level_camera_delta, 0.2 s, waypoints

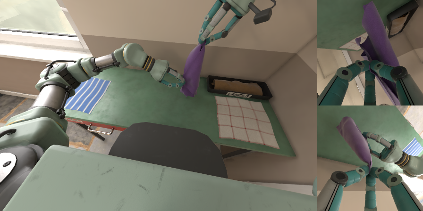R 152 168 381, -41 91 7, -90 -42 12, 0, tips 0 -10 148, 4 4 149, -6 5 148. L 103 345 361, 87 47 -15, 17 0 99, 0, tips 0 9 149, 6 -3 148, -7 -5 149. Base. Head 10 56. Camera 1243, 0 83 56, 100 0 0

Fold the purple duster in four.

R500500500500500500549t500534476i463476459m536478463 L500500500500500500552t500466474i462522460m541524459 B500500500
